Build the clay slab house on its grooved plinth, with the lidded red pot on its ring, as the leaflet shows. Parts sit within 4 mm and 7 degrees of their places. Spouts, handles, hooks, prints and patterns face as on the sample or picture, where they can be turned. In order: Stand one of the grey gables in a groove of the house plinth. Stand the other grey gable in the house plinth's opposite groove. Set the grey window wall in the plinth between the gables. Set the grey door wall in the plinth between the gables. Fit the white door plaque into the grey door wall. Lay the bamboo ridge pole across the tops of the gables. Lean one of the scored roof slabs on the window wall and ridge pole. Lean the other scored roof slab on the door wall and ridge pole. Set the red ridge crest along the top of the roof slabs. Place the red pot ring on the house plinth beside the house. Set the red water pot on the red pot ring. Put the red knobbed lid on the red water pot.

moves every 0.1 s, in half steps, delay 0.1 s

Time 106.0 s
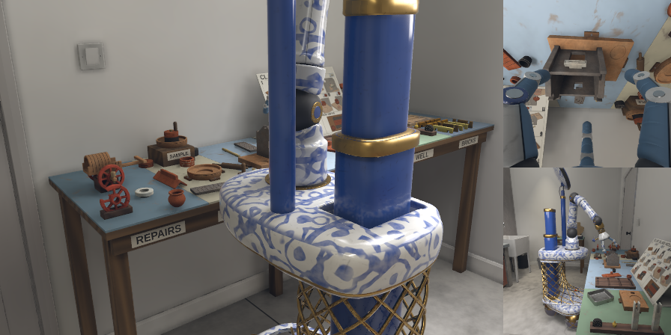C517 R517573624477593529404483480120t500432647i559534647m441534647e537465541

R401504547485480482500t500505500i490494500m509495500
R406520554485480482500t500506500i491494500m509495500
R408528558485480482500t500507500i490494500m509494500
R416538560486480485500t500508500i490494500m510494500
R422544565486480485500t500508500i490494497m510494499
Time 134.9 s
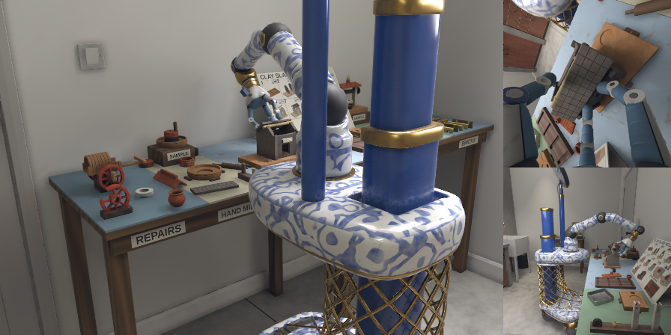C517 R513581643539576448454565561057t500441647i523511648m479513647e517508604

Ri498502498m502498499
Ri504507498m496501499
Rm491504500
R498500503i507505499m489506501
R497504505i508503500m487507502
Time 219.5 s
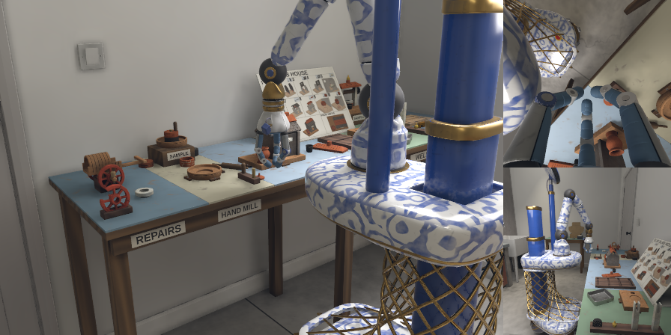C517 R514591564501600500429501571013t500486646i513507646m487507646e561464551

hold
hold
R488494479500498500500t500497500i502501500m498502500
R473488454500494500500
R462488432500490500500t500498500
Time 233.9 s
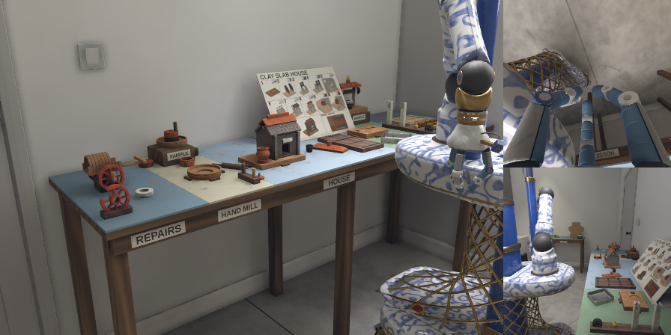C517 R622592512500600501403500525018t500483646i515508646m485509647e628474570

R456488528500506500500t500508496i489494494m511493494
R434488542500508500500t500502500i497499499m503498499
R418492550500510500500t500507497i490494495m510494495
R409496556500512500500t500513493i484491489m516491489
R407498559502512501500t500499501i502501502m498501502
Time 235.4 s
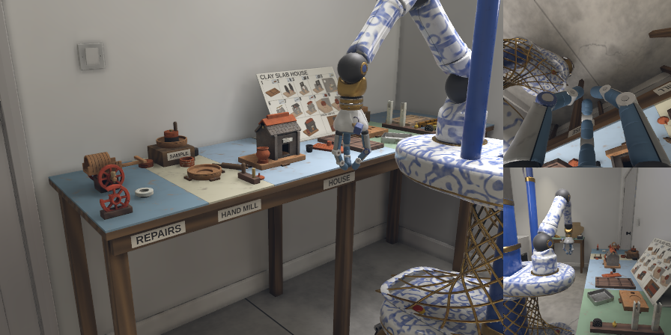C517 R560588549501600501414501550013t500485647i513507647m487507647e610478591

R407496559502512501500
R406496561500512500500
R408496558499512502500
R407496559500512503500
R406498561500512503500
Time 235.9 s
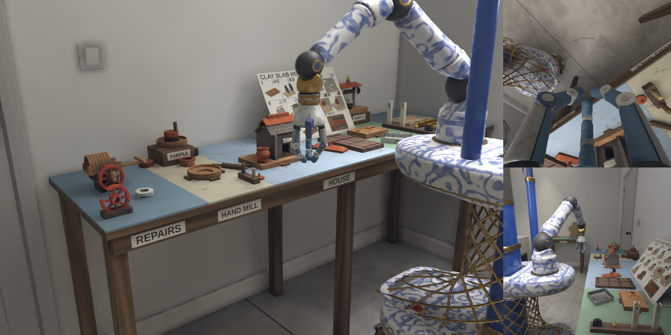C517 R535587564501600501420501560013t500485647i513507647m487507647e599486596

R407498559502512501500
R407496559502512501500
R411498557500512503500
R427508549500510503500
R445518537500506503500
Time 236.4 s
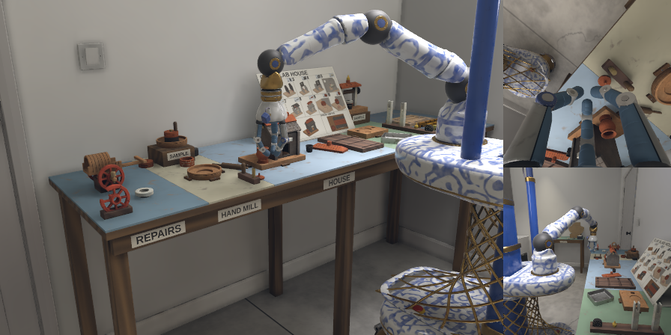C517 R510587579501600501427500568013t500485647i513507647m487507647e586503599

R467522519500504503500
R487520508
R497514500
R500510500500500500500
hold
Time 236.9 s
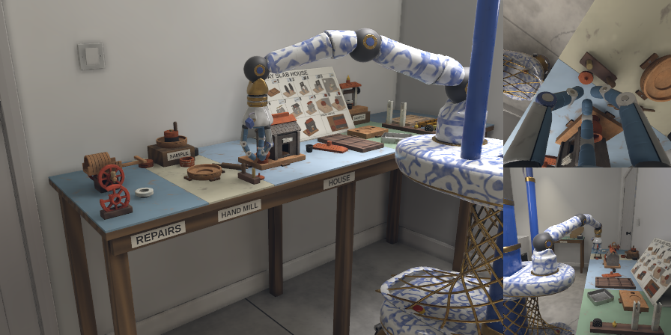C517 R502591584500600501429499570013t500485647i513507647m487507647e580514599

hold
hold
R502520497
R503542495
R503550495
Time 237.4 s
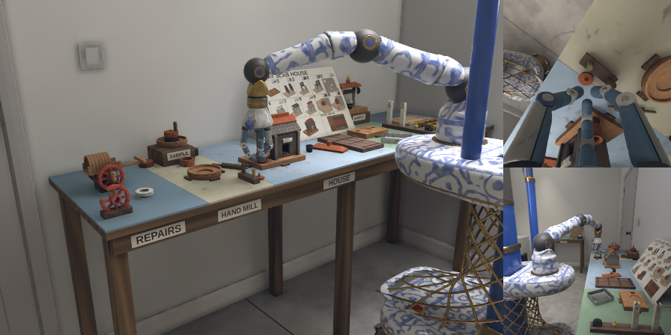C517 R502593584501600501429500570013t500485647i513507647m487507647e580514599

R502540497
R501530498
R500522500
R499512502
R500508500
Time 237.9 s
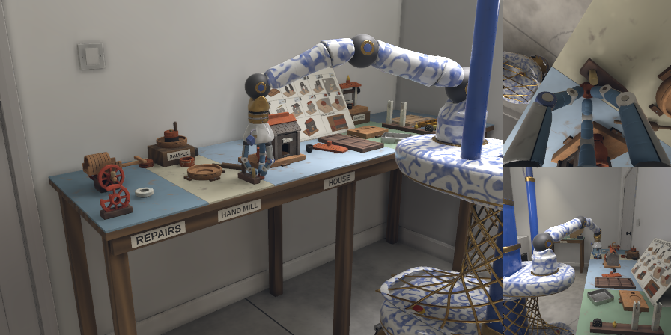C517 R503603583501600501429500570013t500485647i512507646m487507647e579518599

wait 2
R500502500i504501502
hold
Rt500503500i501500502m502499500
Rt500506500i498498501m504498500
Ri497498501m504497500
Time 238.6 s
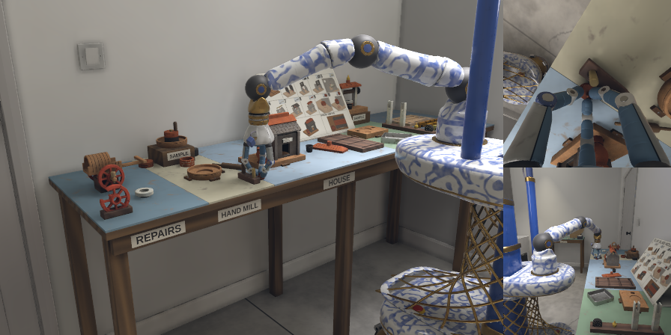C517 R503604583500600501429499570010t500486647i510506646m488507647e579518599

R500504500t500506500i496497501m505497500
Rt500501500i496497500m505497500
Ri495497499m505497499
Rt500505498i496497498m503498498
Rt500510496i492496495m507497496
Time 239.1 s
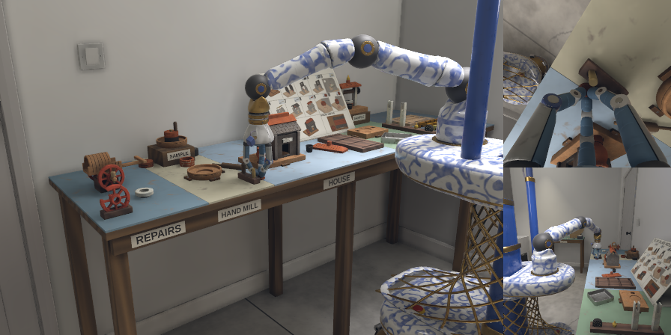C517 R503604583500600501429499570003t500489648i508504648m492503647e579518599

Rt500513493i489494492m510495493
Rt500512494i489493493m511494493
Rt500510494
Rt500510495m510493494
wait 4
R502490501
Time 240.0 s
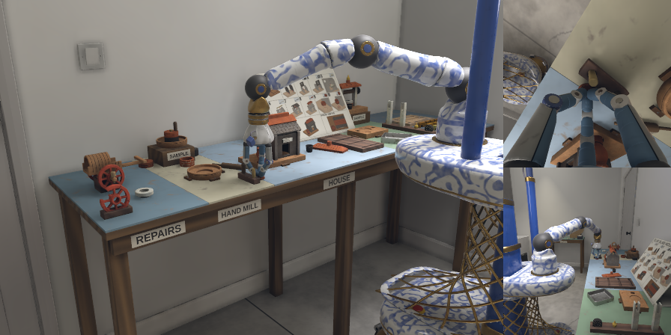C517 R503604583500600501429499570000t500492647i506505646m494504646e579518599

R502472501
R503456502
R506450502
R505458503
R503470502
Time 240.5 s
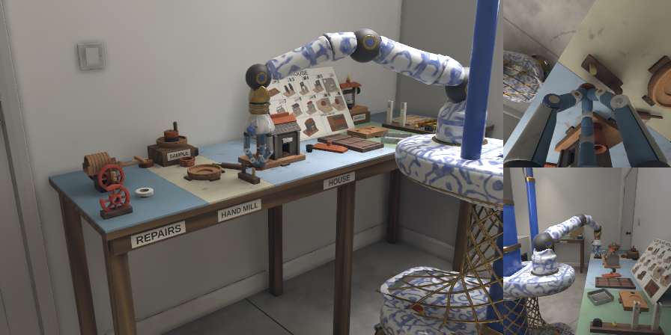C517 R503595583500600501429500570000t500492647i506505647m494504646e580514599

hold
hold
hold
R500498500
R502494501500498500500
R501478508500492500500m509492494
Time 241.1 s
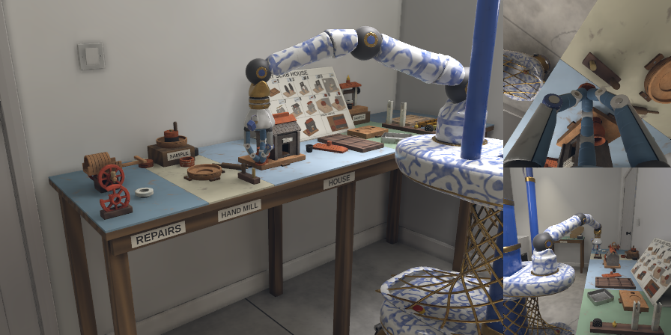C517 R504593584501600501429500570000t500492647i506505647m494504646e581512599

R500460517500486500500
R497460532500478500500
R495470545500468500500i491492494
R495476553500462500500
R498478552500462500500e499502533
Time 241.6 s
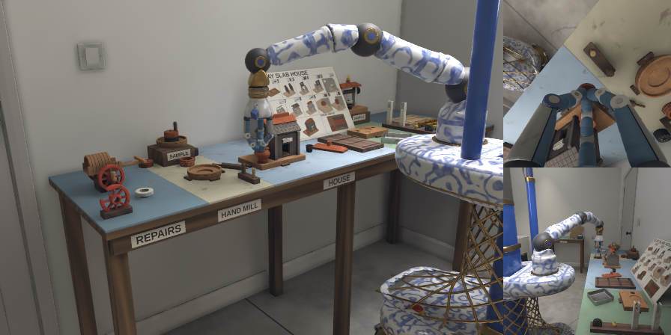C517 R503585590500600501418500558000t500491647i506504647m493504646e582510603

R498478552500462500500e499504533
R496480554500462500500
R496480554500462500500
R500484552500464500500
R509500546500470500500
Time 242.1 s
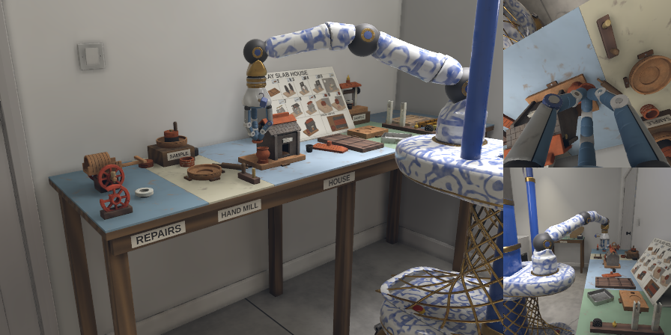C517 R502579603500600500403500526000t500491647i506504647m493503646e582511611

R518516540502480501500
R519520528503490500500
R516518516
R509512509500500500500
R507508505
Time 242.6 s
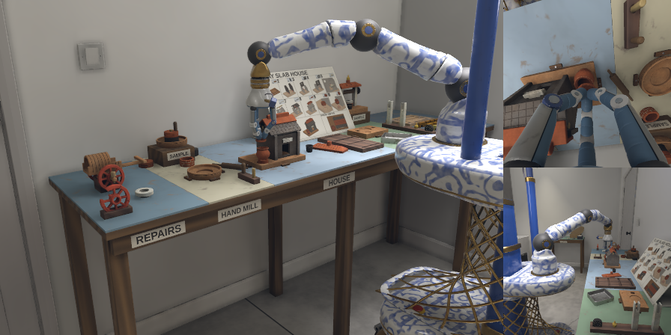C517 R505582612501600501400500510000t500491647i506504647m493503646e585507617

hold
hold
hold
R503510500497500500500
R503518500496500499500
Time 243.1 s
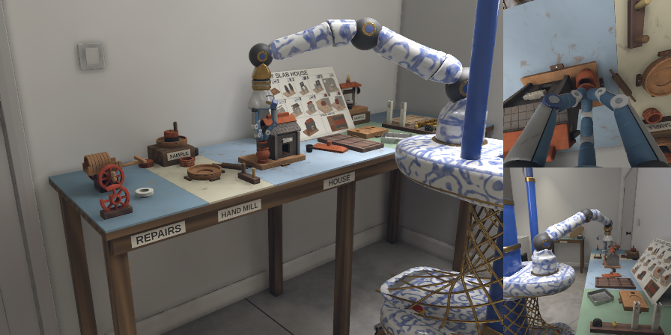C517 R506583613500600501401500510000t500491647i506504647m493503646e586506618

R503520500
R501516498
R500510500
R502506501
hold
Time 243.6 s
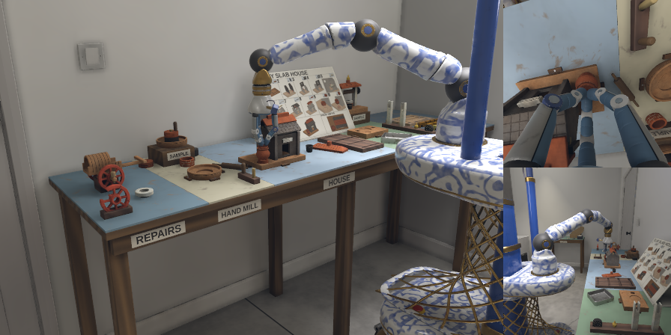C517 R506588613501600499401501510000t500491647i506504647m493503646e585507619

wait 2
R500500500t500508496i493493496m506494496
R500498500t500503499i498498499m502498499
Rt500499500i501500500m499500500
Rt500499500i501501500m499501500
Rt500498499i501501499m499501499
Rt500498499i502501499m498501499
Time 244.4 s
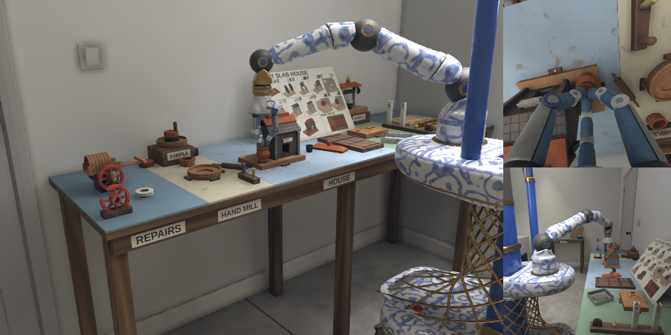C517 R506588613501600499401501510003t500489648i508505647m492504647e585507619

Rt500495500i505503500m495503500
Rt500492499i509504500m492505500
Rt500493500m493504501
hold
Rt500499500
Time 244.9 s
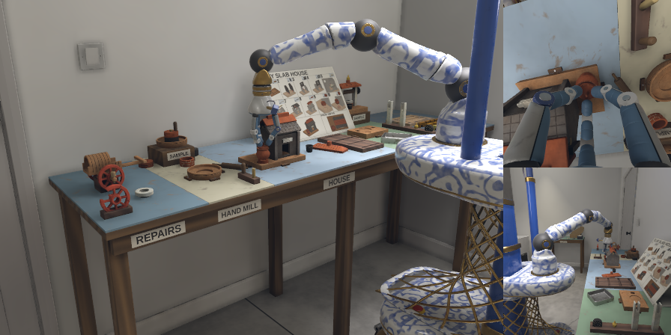C517 R506588613501600499401501510019t500482647i515509646m485508646e585507619

hold
R500494500t500498500i502501500m498502500
R497474498t500492500i507504500m493504500
R492452494t500491500i508505500m492505500
R482436485
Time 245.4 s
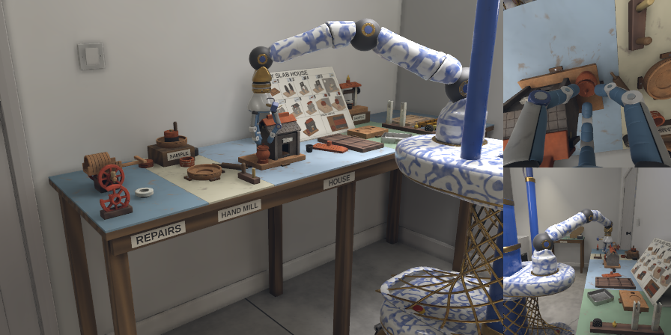C517 R506584613501600499401501510031t500476647i520512646m480512647e585507618

R473428476
R477430477498500499500
R488438482
R495456489
R497472493
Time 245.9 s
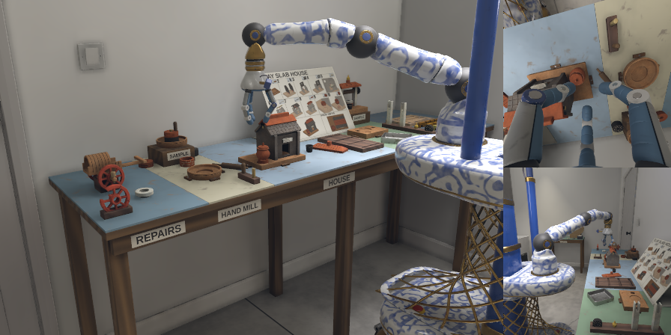C517 R501567607501600498401501510041t500471647i525515646m475514647e582512611

R500484497
R501490498
R500494500
hold
R500500500
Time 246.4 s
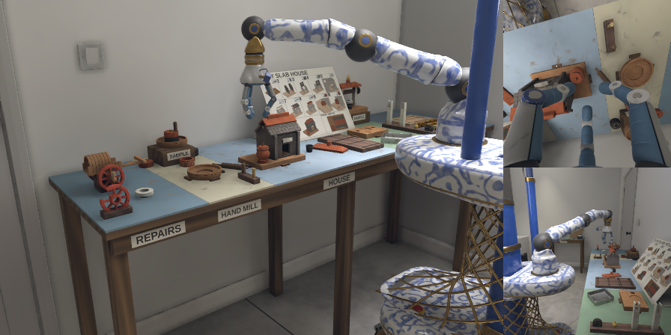C517 R501564607501600498401501510041t500471647i525515646m475514647e580514609

hold
hold
hold
hold
hold
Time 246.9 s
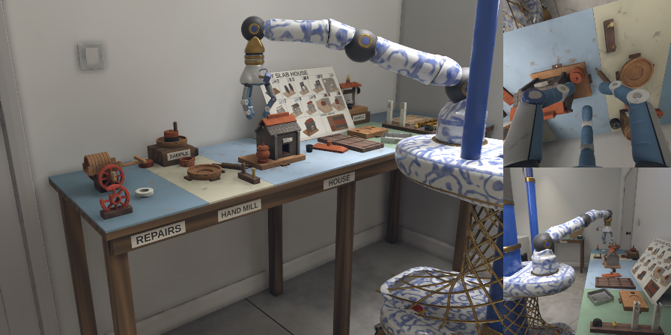C517 R501564607501600498401501510041t500471647i525515646m475514647e580515609

hold
hold
hold
hold
hold
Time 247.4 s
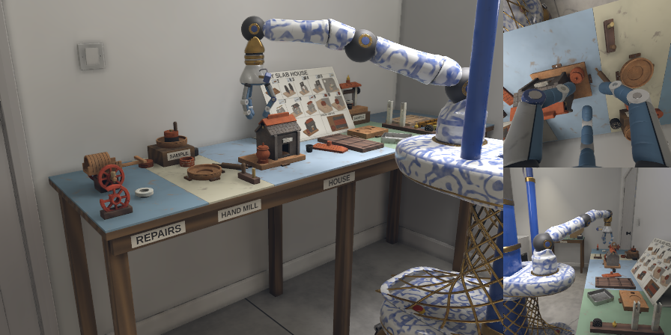C517 R501564607501600498401501510041t500471647i525515646m475514647e580515609

done
